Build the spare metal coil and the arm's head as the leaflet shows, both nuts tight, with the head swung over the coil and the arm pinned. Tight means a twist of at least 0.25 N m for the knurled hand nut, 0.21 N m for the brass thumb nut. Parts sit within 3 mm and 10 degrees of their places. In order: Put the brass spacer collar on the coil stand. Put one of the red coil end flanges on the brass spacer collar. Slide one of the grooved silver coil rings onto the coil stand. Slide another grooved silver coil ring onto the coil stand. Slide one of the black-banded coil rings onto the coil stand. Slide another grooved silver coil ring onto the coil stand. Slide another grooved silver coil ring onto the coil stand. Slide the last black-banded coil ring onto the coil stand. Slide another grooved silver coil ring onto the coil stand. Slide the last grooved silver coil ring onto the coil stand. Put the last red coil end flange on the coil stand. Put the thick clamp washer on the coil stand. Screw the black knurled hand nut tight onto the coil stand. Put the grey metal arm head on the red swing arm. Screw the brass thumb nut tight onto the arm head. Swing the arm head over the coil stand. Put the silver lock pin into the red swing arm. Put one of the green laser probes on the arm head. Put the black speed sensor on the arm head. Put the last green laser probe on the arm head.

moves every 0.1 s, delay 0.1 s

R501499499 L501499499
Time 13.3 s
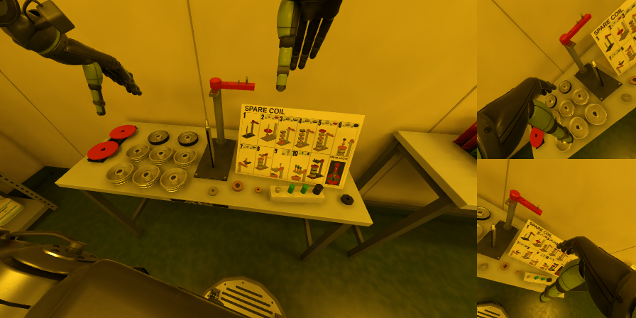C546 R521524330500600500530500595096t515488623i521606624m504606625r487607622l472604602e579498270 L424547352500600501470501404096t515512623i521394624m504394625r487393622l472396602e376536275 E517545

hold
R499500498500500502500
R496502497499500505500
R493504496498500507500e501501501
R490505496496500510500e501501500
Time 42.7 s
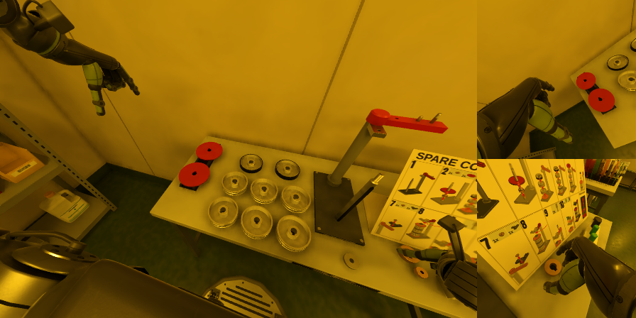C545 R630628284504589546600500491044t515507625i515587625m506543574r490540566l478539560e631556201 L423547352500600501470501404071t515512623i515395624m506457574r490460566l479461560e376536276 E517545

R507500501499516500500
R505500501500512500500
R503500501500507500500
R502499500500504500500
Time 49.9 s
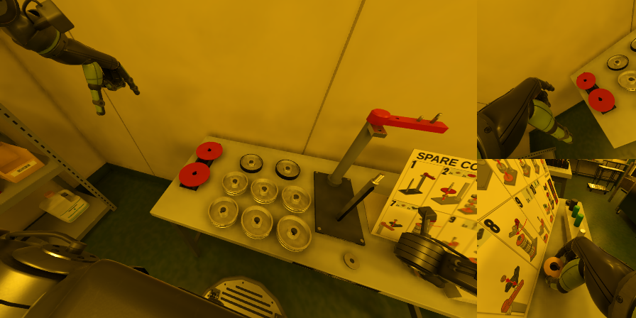C545 R633638284523589540587500450026t517518624i516574625m506543567r490541560l479540554e633564219 L423547352500600501470501404071t515512623i515395624m506457574r490460566l479461560e376536276 E517545

Rr500500504
Rm500500503
hold
hold
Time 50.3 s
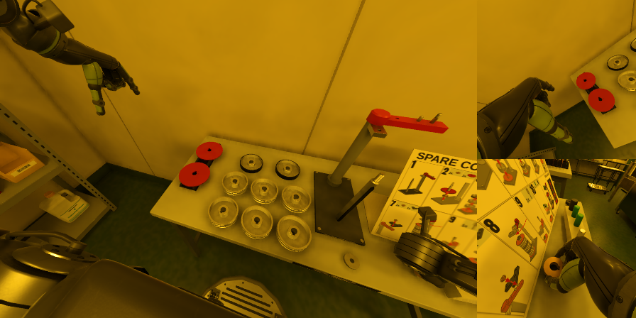C545 R633638284523589540587500450026t517518624i516575625m506543572r490541564l478539558e633564219 L423547352500600501470501404071t515512623i515395624m506457574r490460566l479461560e376536276 E517545

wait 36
R501502499
R501501499
hold
R500500500
hold
Rr500500501l501500501
hold
hold
hold
hold
hold
Rt499507499i500492499r500500499
Rt500517497i501483497m500500498r500500497l500501498
Rt502527493i503474493m500500497l500500497
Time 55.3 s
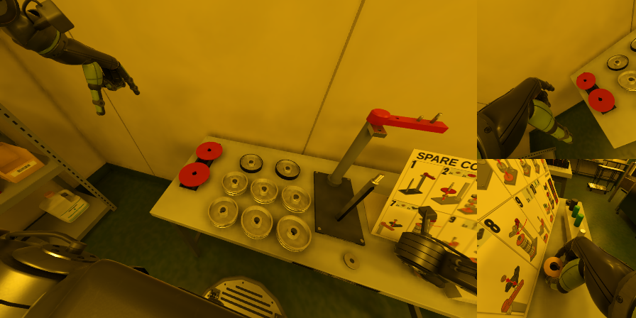C545 R633638284522589539587500450025t516518624i515574625m506543572r490541565l479539558e633564219 L423547352500600501470501404071t515512623i515395624m506457574r490460566l479461560e376536276 E517545

Rt502528493i503473493m500500497r500500497
Rt502529492i503473492m500500497r500500497l500500498
Rm500500497l501501498
Rm500500497r500500497l501501498
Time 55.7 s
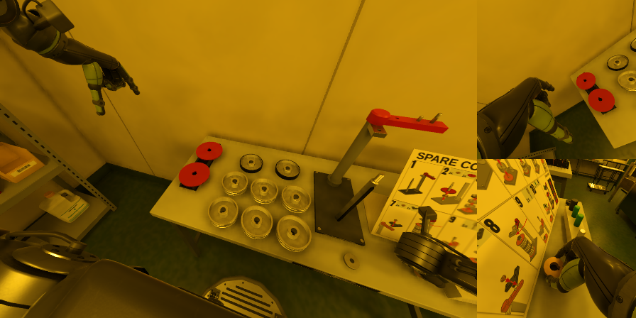C545 R633638284522589539587500450023t516520624i515573625m506544569r490541561l479539555e633564219 L423547352500600501470501404071t515512623i515395624m506457574r490460566l479461560e376536276 E517545

Rm500500497l500501498
Rm500500497r499501497l500500498
hold
Rm500501498l500501498
hold
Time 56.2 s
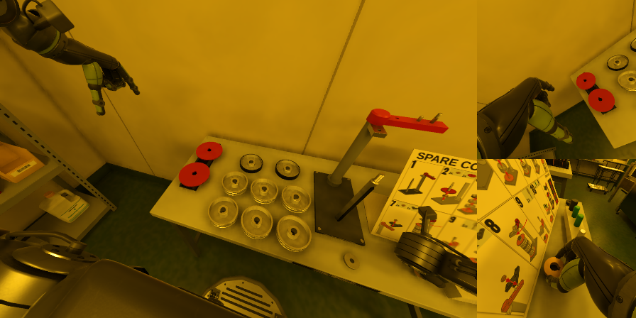C545 R633638284523589539587500450024t515520624i515573625m506544564r490542557l478541551e633564219 L423547352500600501470501404071t515512623i515395624m506457574r490460566l479461560e376536276 E517545

Rm500501499r500501499
hold
hold
hold
hold
hold
hold
hold
hold
hold
hold
hold
hold
hold
hold
hold
hold
hold
Rt501528492r500501499
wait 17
R501488499
R501475499
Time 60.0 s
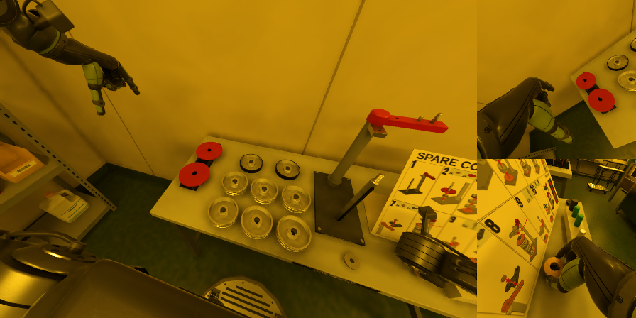C546 R633637284522589539587500450024t514520624i514573625m506545563r490543556l478541551e633563218 L423547352500600501470501404071t515512623i515395624m506457574r490460566l479461560e376536276 E517545

R501462500501498500500t501526493i504475493
R500457500500495499500t501523494i504478494m500500499
R500463500500495499500t501526493i504475493
R500475500501496500500t503528492i504472492
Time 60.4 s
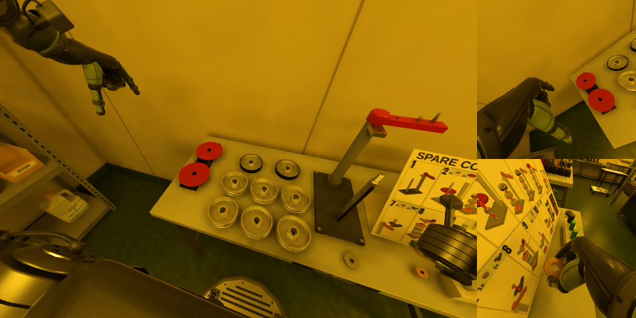C545 R633622284521589540589500454024t513520624i515573625m506545563r490543556l478541551e633559213 L423547352500600501470501404071t515512623i515395624m506457574r490460566l479461560e376536276 E517545

R501487500
hold
R500499500t505528492
hold
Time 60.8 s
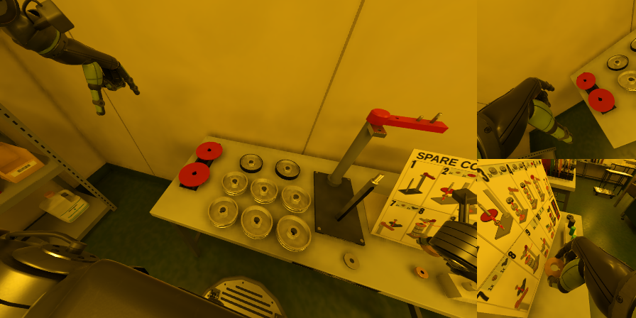C545 R633617284520589541590500457024t513520624i515573625m506545562r490543556l478541551e633558209 L423547352500600501470501404071t515512623i515395624m506457574r490460566l479461560e376536276 E517545

hold
hold
hold
B500501499
B499509490
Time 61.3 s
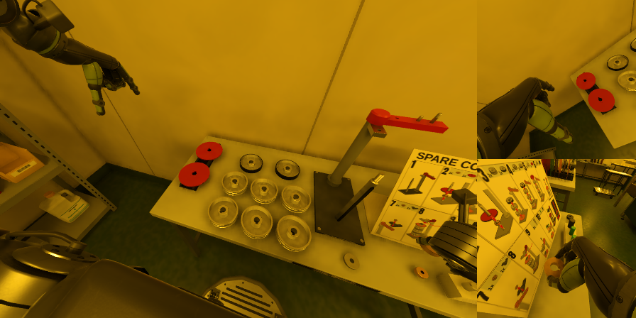C545 R633617284520589541590500457024t514520624i515573625m506545562r490543556l478541551e632558210 L423547352500600501470501404071t515512623i515395624m506457574r490460566l479461560e376536276 E517545

B498523474
B497536458
B497544450
B496545449
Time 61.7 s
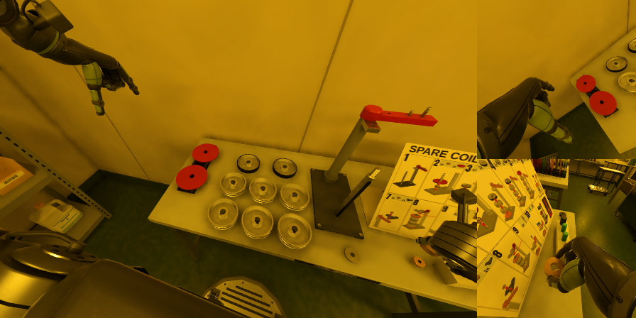C545 R632618284520589541590500456024t514520624i515573625m506545562r490543556l478541551e628558208 L422547352500600501470501404071t515512623i515395624m506457574r490460566l479461560e373537279 E517545

B497539456
B498527469
B499511487
hold
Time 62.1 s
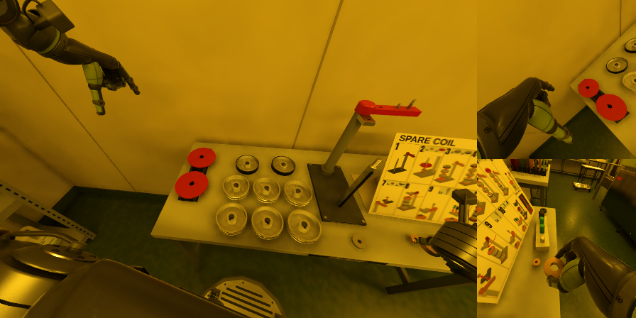C546 R634616284520589541590500457024t514520624i515573625m506545562r490543556l478541551e635558209 L424548352501600500470501404071t515512623i515395624m506457574r490460566l479461560e378535275 E517545

hold
hold
Rt505528492i504473492
hold
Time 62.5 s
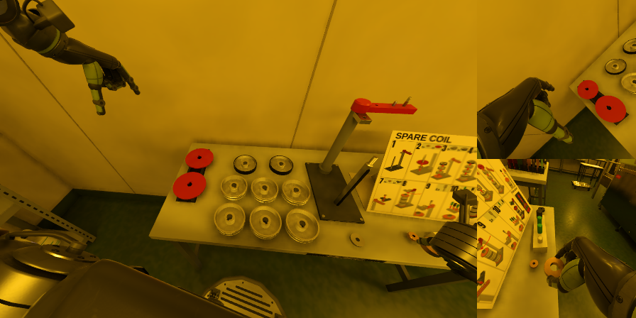C545 R632618284520589541590500457024t514520624i515573625m506545562r490543556l478541551e632558210 L423547352500600501470501404071t515512623i515395624m506457574r490460566l479461560e375536276 E517545

hold
hold
hold
hold
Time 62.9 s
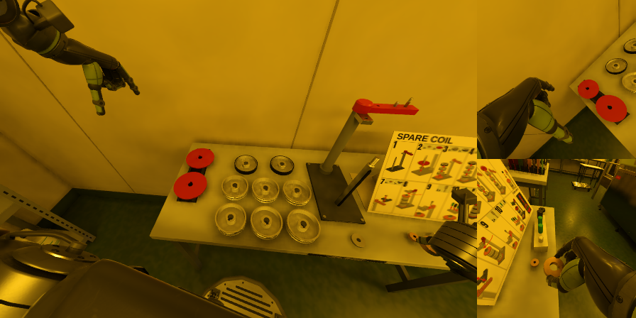C545 R633617284520589541590500457024t515520624i517573625m506545562r490543556l478541551e633558210 L423547352500600501470501404071t515512623i515395624m506457574r490460566l479461560e376536276 E517545

hold
hold
hold
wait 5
Rt505528492
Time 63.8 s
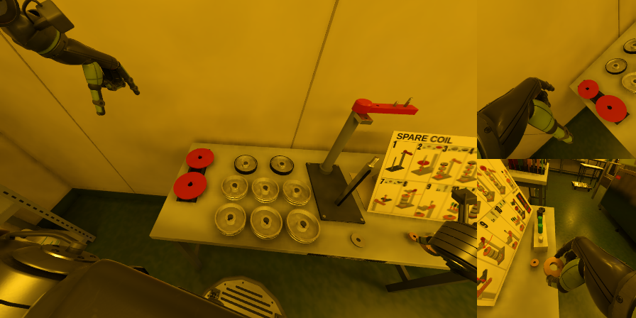C545 R633617284520589541590500456024t515520624i517573625m506545562r490543556l478541551e633558210 L423547352500600501470501404071t515512623i515395624m506457574r490460566l479461560e376536276 E517545

hold
R499497501
R493490505500498500500
R485480511500495500500
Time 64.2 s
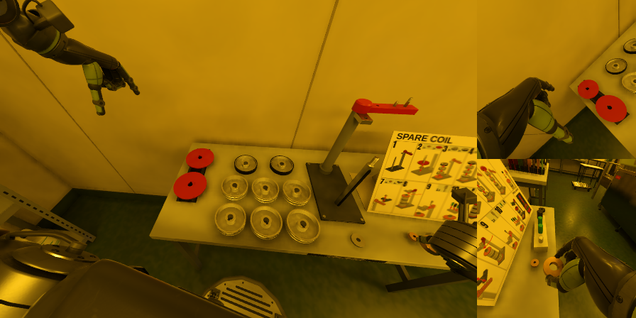C545 R631616285519589542591500458024t517520624i517573625m506545562r490543556l478541551e633558210 L423547352500600501470501404071t515512623i515395624m506457574r490460566l479461560e376536276 E517545

R478471517500493499500
R473465522500492499500
R471462523501491500500
R472462523501491500500
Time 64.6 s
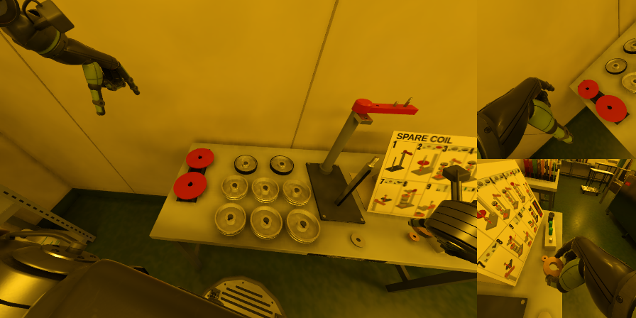C546 R620601294515589544595500468024t517520624i517573625m506545562r490543556l478541551e633557220 L423547352500600501470501404071t515512623i515395624m506457574r490460566l479461560e376536276 E517545

R472462522500491499500
R472462522500491499500e496485534 Le500500500
R472463522501492500500e494474532
R472463522501492500500e492469530
